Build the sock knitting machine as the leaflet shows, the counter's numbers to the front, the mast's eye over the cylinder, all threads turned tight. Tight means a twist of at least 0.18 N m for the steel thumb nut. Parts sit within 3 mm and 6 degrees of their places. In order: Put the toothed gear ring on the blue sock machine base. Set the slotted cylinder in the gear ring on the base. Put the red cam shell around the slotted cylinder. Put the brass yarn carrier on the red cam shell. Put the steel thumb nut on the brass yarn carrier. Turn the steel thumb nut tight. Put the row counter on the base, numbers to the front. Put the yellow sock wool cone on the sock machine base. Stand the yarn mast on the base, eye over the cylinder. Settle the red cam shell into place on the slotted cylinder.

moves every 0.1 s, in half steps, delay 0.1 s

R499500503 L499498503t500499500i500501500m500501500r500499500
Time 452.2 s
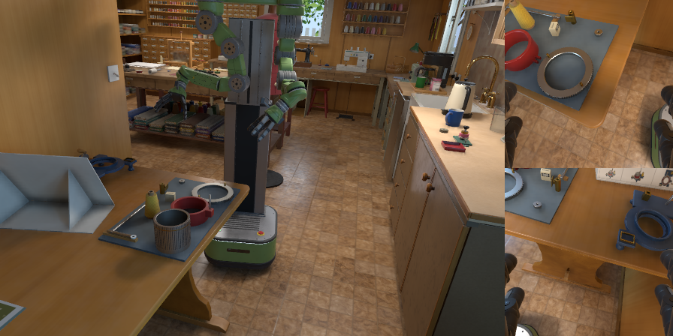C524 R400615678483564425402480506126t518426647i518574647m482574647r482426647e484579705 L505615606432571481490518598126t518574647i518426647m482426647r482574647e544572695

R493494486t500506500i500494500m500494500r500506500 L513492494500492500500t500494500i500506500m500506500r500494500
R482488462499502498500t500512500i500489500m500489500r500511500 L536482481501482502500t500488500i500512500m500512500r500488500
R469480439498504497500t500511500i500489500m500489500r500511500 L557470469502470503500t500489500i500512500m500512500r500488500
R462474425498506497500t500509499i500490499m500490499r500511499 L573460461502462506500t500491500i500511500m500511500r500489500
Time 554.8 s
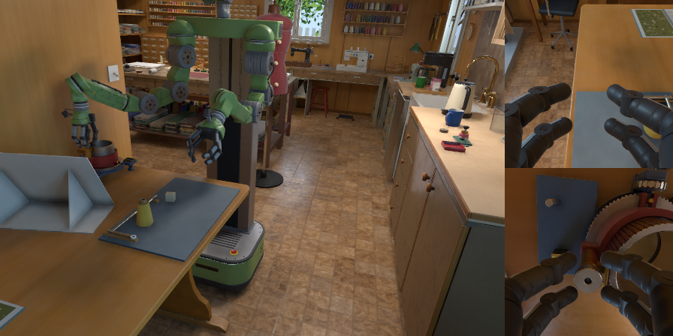C524 R326632598500600500517500599020t518483646i518518647m482518646r482482646e377597649 L458607512474557422405500532032t518523647i518476647m482476646r482524647e499597630

Rt500505500i500495500m500495500r500504500
Rt500505500i500495500m500495500r500504500
Rt500505500i500495500m500495500r500504500
Rt500505500i500495500m500495500r500504500
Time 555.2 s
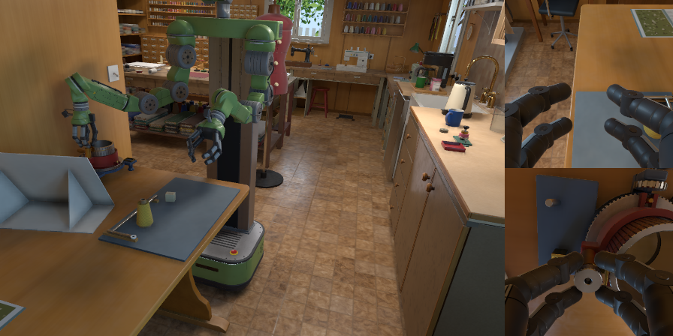C524 R326632598500600500517500599008t518489646i518512647m482513647r482486646e377597649 L458607512474557422405500532032t518523647i518476647m482476646r482524647e499597630

Rt500505500i500495500m500495500r500505500
Rt500504500i500495500m500495500r500505500
Ri500496500m500495500r500505500
Rm500500499r500505500e504494502
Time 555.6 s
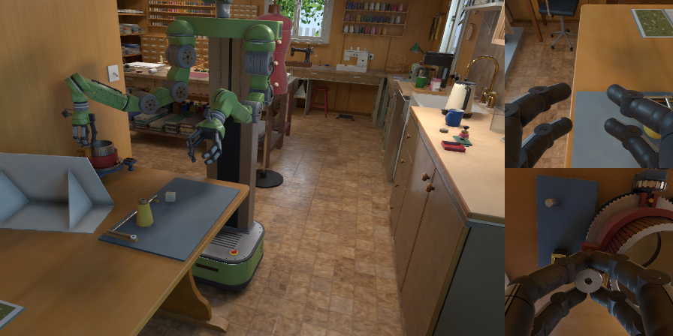C524 R326632598500600500517500599000t518493647i518508647m482508647r482491647e377597649 L458607512474557422405500532032t518523647i518476647m482476646r482524647e499597630

R502500503t500505498i500493497m500494497r500505498
Rt500511495i500485492m500485493r500513493e504492502 Le499502498
Rt500515492i500479488m500480489r500519489
Rt500513494i500482491m500484492r500515492
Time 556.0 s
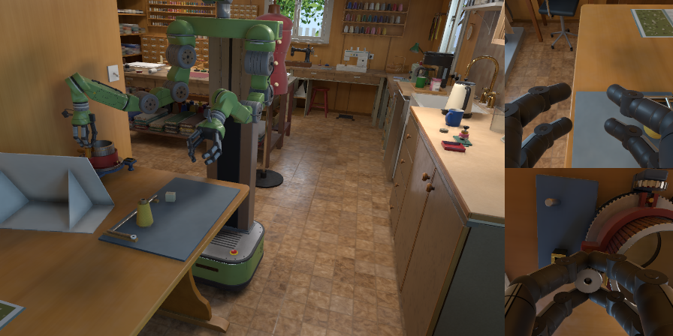C524 R326632598500600500517500599000t519494647i518506647m482506646r482493646e377596650 L458607512474557422405500532032t518523647i518476647m482476646r482524647e499597630

Rm500484492r500515492
R501498502500508500500t499513494i500482491r500516492
R501498502500546500500m500484492
R501498502500586500500i500481490m500483491r500517491
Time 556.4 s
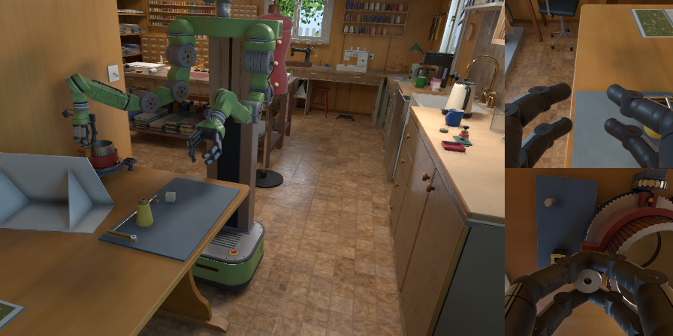C524 R326632598500600500519500598000t519495647i518506647m482505646r482493646e378596650 L458607512474557422405500532032t518523647i518476647m482476646r482524647e499598630

R501498502500610500500t500514493i500480490m500482491r500518491
R501498502500614500500t500514492i500480489m500479489r500520489
R501496502501616502500t500516491i500479488m500478488r500521488
R501498502500616500500
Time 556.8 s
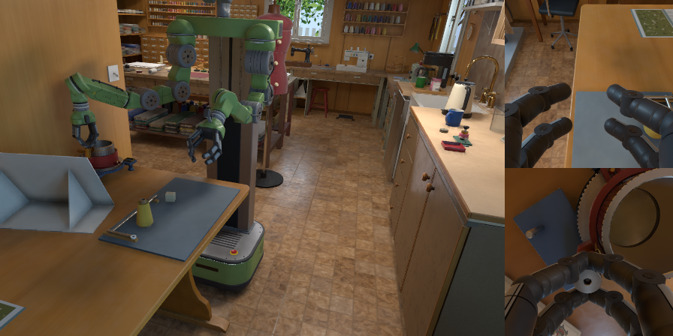C524 R326632598500600500577500564000t519496647i518503646m482505646r482494646e378592651 L458607512473557422405500532032t518523647i518476647m482476646r482524647e499598630

R501498502500616500500
R501496502500614500500
R501496502500614500500
R502496503500616500500r500519490
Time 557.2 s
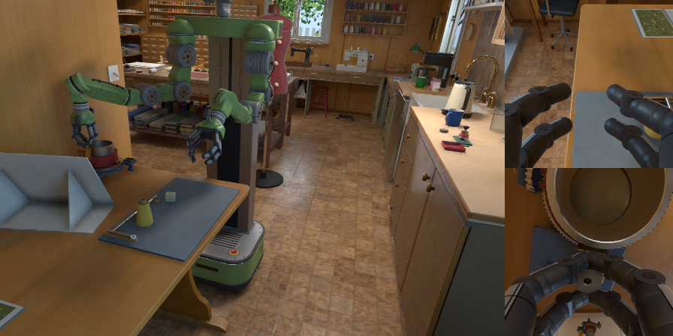C524 R326632598500600501599500487000t519496646i518502645m482502645r482496645e379587651 L458607512474557422405500532032t518523647i518476647m482476646r482524647e499598630

R502496503500616500500
R502498503500616500500r500518490
R502498503500614500500
R502496503500614500500
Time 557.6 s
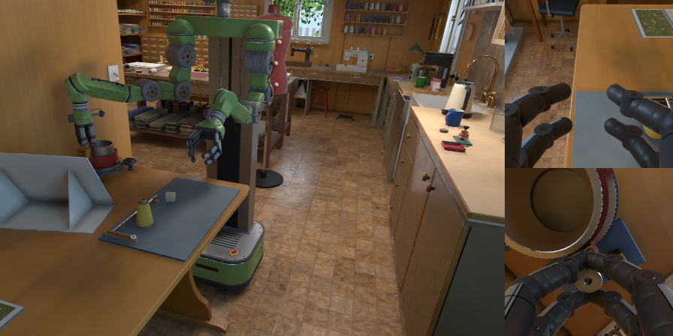C524 R326632598501600500558500419000t519496647i518503645m482503646r482497645e380582652 L458607512474557422405500532032t518523647i518476647m482476646r482524647e499598630

R502496503500616500500e501492502
R502498503500616500500e499502498
R503498501500616500500e500504500
R503496501500616500500e499500498
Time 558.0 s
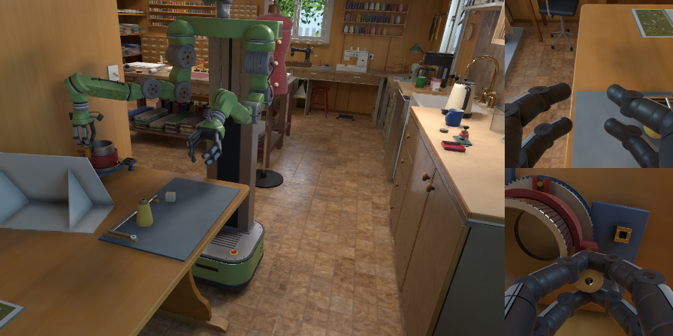C524 R326632598501600500480500402000t519496646i518503645m482504646r482497644e380580653 L458607512474557422405500532032t518523647i518476647m482476646r482524647e499598630

R504496502500616500500
R502498503500614500500e500500500 Le499498498
R501498502500614500500e500504500
R501496502500616500500e500502500
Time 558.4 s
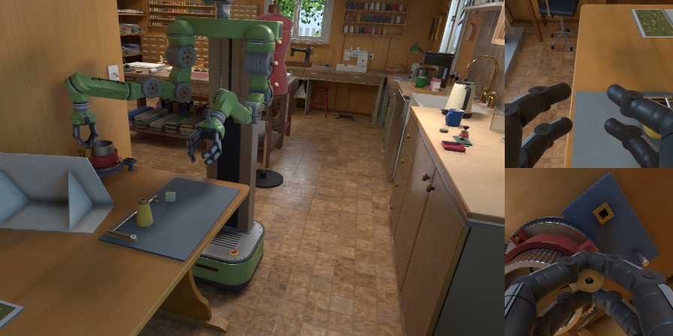C524 R326632598500600500415500447000t519496646i518503645m482505646r482497644e380579653 L458607512473557422405500532032t518523647i518476647m482476646r482524647e499598630

R503496501500616500500e499502498
R503498501500616500500e502500499
R504496502500616500500e503500501
R504496502500608500500e503498501
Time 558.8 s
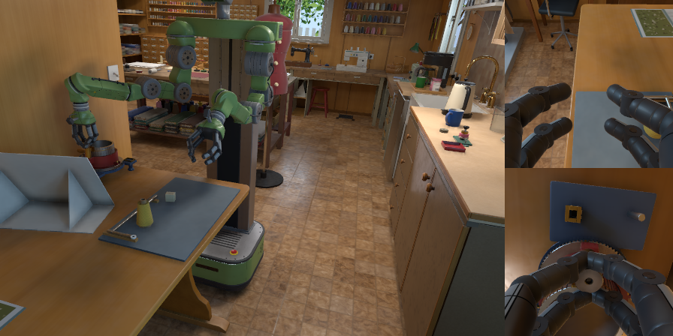C524 R326632598500600500403500526000t519496646i518503645m482505646r482498644e380580653 L458607512474557422405500532032t518523647i518476647m482476646r482524647e499598630

R501498502501570502500
R501496502501528502500
Rt499514493i500483491m500481490r500514493
Rt499512494i500486493m500484492r500511495
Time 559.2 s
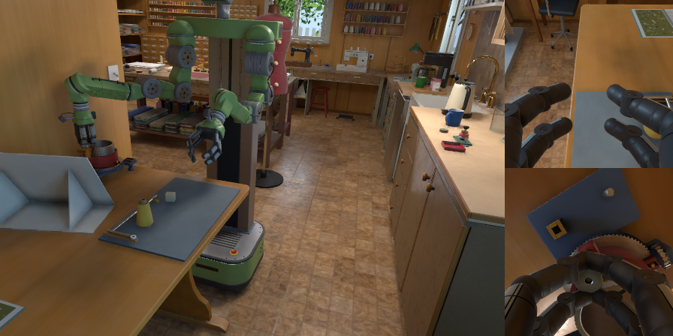C524 R326632598500600500429500570000t519496647i518502645m482505646r482498644e380579653 L458607512474557422405500532032t518523647i518476647m482476646r482524647e499598630

hold
Rt499511494i500487493m500485492r500510495
Ri500487494m500486493
Ri500487493
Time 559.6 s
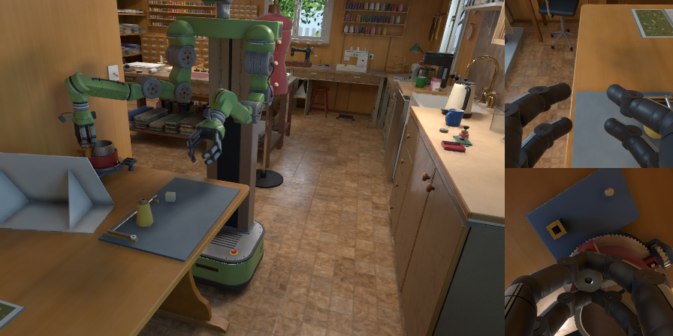C524 R326632598500600500429500570000t519496647i518502646m482504646r482497644e380579653 L458607512474557422405500532032t518523647i518476647m482476646r482524647e499598630

Rt500512494i500485492m500484492r500512494
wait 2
Rt500510495i500488493m500487492r500510495
Rt499502497i500497497m500496496r500501498
R501496502497500499500t499493499i500508500m500506499r500492501
R503494501497494499500t499490501i500512502m500510501r500488503
R503494501500456500500t500489502i500513503m500512502r500487504
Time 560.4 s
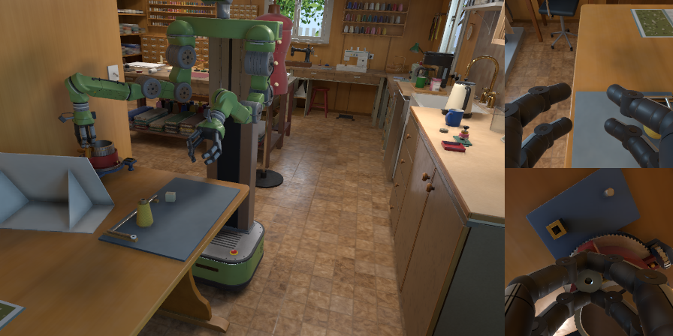C524 R326633598500600500429500570000t519495645i518503644m482504645r482496644e380579653 L458607512474557422405500532032t518523647i518476647m482476646r482524647e499598630

R503498501500414500500t500494501i500511502m500510502r500489503
R501500502500390500500t500498500i500504500m500503500r500496500
R501498502500386500500t500501500i500500499r500500499
R502498503500386500500t500501500i500498500r500502499
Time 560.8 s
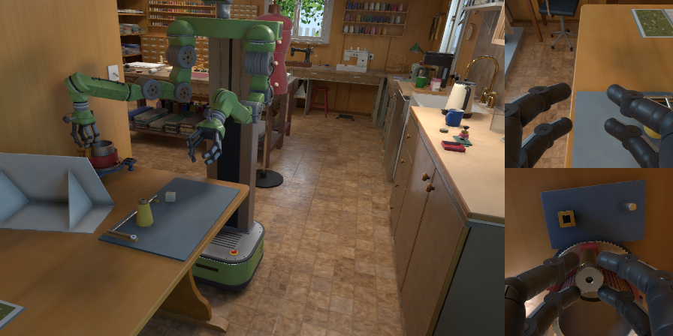C524 R326632598500600499404500528016t518485647i518516647m482516647r482483647e380581652 L458607512473557422405500532032t518523647i518476647m482476646r482524647e499598630

R502498503500386500500m500499500
R502498503500386500500
R503498501500386500500
R502498499500386500500
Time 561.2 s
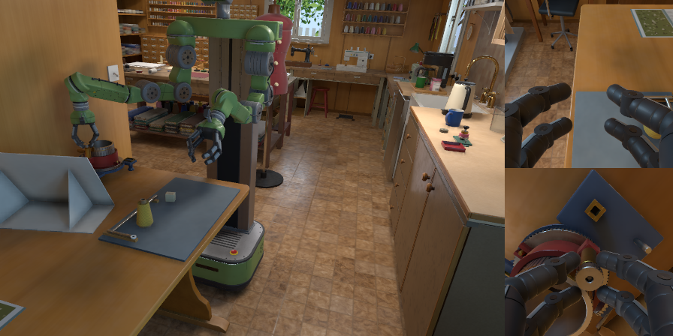C524 R326632598501600500414500449014t518485647i518515647m482515646r482485646e379585652 L458607512474557422405500532032t518523647i518476647m482476646r482524647e499598630

R501500502500386500500
R501500502500384500500
R502498503500384500500
R503498501500386500500
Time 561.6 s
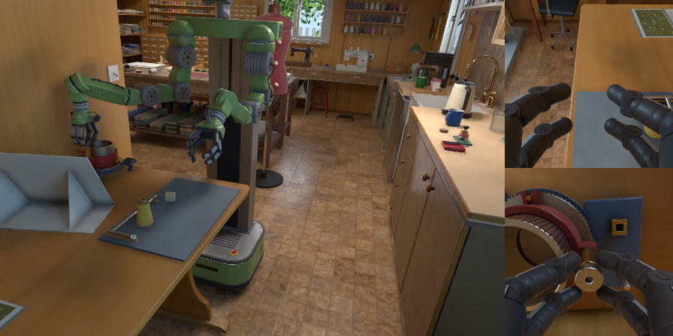C524 R326632598501600500478500403013t518485647i518514647m482515646r482485646e379588651 L458607512474557422405500532032t518523647i518476647m482476646r482524647e499598630

R503498501500386500500e498508497
R501498502500386500500
R501498502500386500500e501500497
R501498502500386500500e501500497
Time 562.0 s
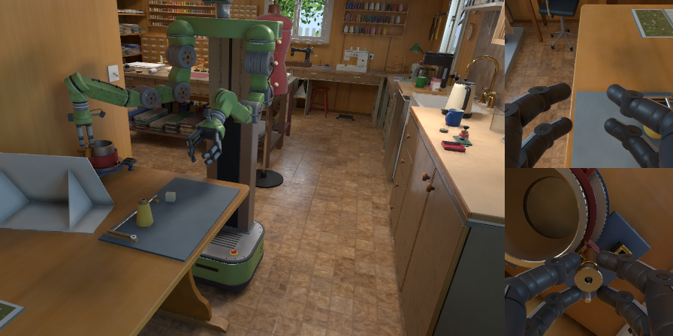C524 R326632598501600501556500417013t518485647i518514647m482515646r482485646e378590651 L458607512473557422405500532032t518523647i518476647m482476646r482524647e499597630

R504498502500386500500e502500499
R504498502500386500500e502504499
R503498501498386501500e501502497
R501498502498386501500e501502497
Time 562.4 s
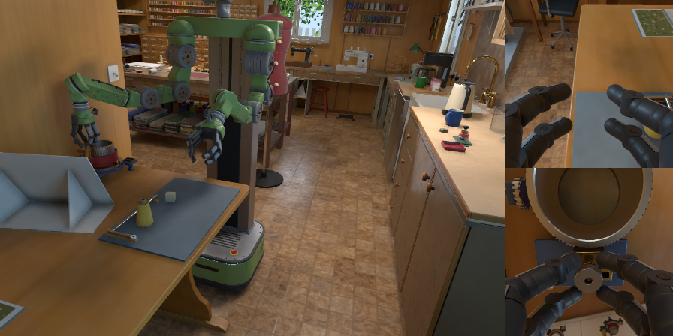C524 R326632598500600501599500483013t518485647i518514647m482515646r482485646e378591651 L458607512474557422405500532032t518523647i518476647m482476646r482524647e499597630

R501498502500384500500e500500500
R501498502500384500500e499500498
R503498501500386500500e501500497
R504498502498386501500
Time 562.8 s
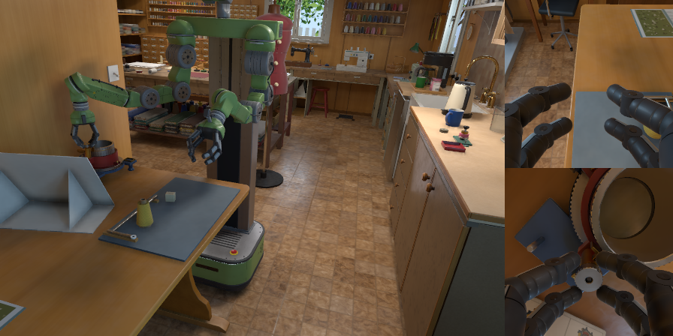C524 R326632598500600500580500560013t518485647i518514647m482515646r482485646e378591651 L458607512473557422405500532032t518523647i518476647m482476646r482524647e499597630

R503496501498394501500
R501498502500430500500
R501498502500472500500
hold
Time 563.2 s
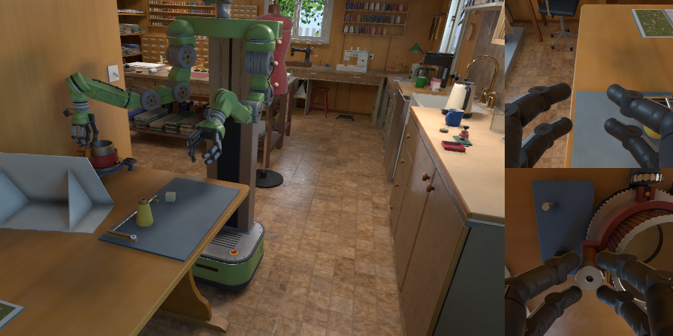C524 R326632598500600500523500597013t518485647i518514647m482515646r482485646e378593650 L458607512473557422405500532032t518523647i518476647m482476646r482524647e499597630

hold
Rt500503500i500497500m500498500r500502500
Rt500505500i500494500m500495500r500504500
R503500501t500505500r500504500
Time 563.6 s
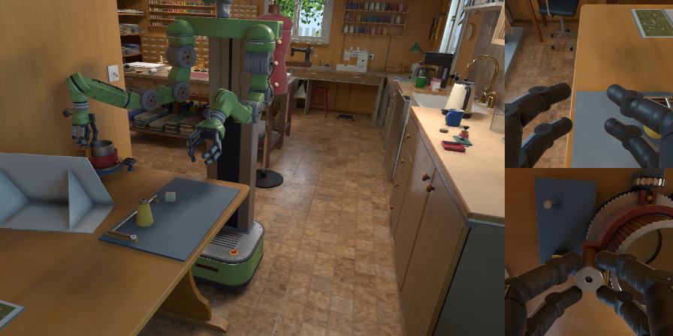C524 R326632598500600500521500598011t518487647i518513647m482514646r482486646e378593650 L458607512474557422405500532032t518523647i518476647m482476646r482524647e499597630

Rt500505500i500494500m500495500r500505500
Rt500505500i500494500m500495500r500505500
R503498501501506502500t500505500i500499500m500495500r500505500
R503498501500542500500m500495500r500505500
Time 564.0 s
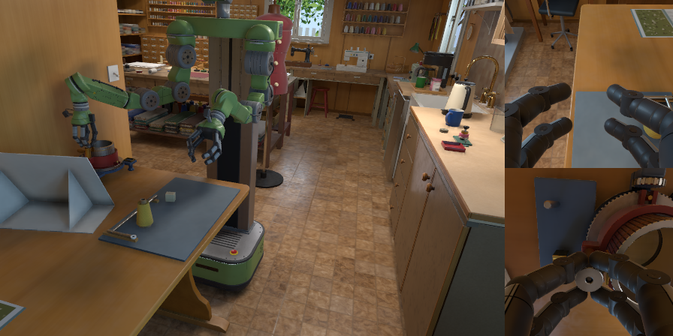C524 R326632598500600500521500598000t518493647i518508648m482508647r482491647e378593650 L458607512474557422405500532032t518523647i518476647m482476646r482524647e499597630

R503498501500584500500t500504498i500492497m500495498r500505498
R503500501500606500500t500511495i500482493m500486494r500513494
R504498502500610500500t500516492i500475488m500478488r500520489
R503498501500610500500t500517491i500475486m500477487r500521488
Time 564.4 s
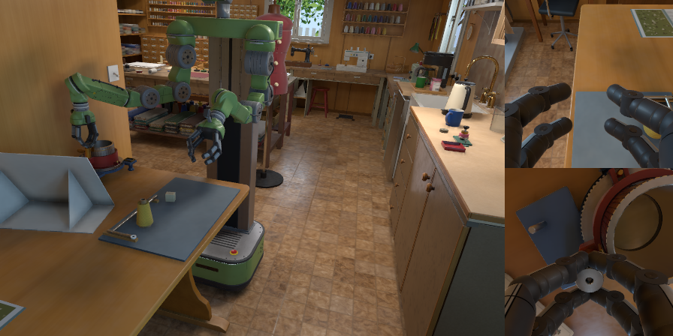C524 R326632598500600500571500570000t519494647i518505647m482506647r482495646e379590651 L458607512474557422405500532032t518523647i518476647m482476646r482524647e499597630

R501498502500610500500r500521488
R501498502500610500500t499514493i500480489m500481490r500517491
R501498502500610500500t499515491i500479487m500479488r500519489
R503496501500610500500t499515492i500479488r500518490
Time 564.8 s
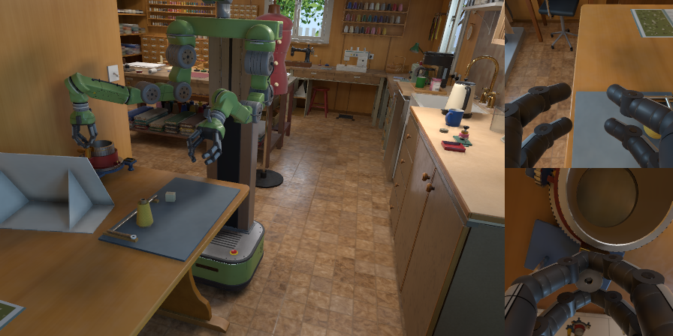C524 R326632598500600500600500500000t519496646i518502646m482504646r482497645e379586652 L458607512474557422405500532032t518523647i518476647m482476646r482524647e499597630

R503496501500610500500i500480488m500480489r500517491
R503498501500610500500i500478488m500479488r500518490
R501496502500610500500i500479488
R501496502500610500500m500480489r500517491e501490502
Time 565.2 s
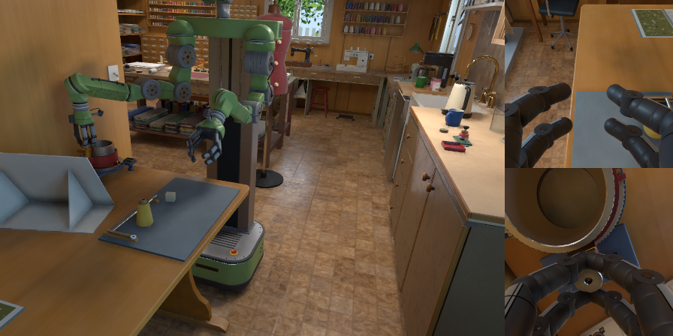C524 R326632598501600501571500429000t519496647i518503646m482504646r482498645e380581652 L458607512474557422405500532032t518523647i518476647m482476646r482524647e499597630

R501498502500610500500t500515492i500481489m500480489r500516491e499504498 Le498500497
R503498501500610500500m500481489
R503496501500610500500
R501496502500610500500m500480488
